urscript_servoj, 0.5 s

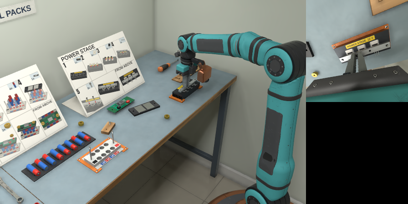R joints -23 2 106 0 72 166, 614 233 62, 0 0 -100, 60 -80 0, 8. Camera -718 566 850, 83 -10 -55, -13 -99 -1
servoj([-0.3987, 0.0275, 1.8550, -0.0016, 1.2563, 2.8912])
rq_move(237)

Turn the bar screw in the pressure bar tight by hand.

servoj([-0.3982, 0.0288, 1.8526, -0.0031, 1.2598, 2.8562])
rq_move(202)
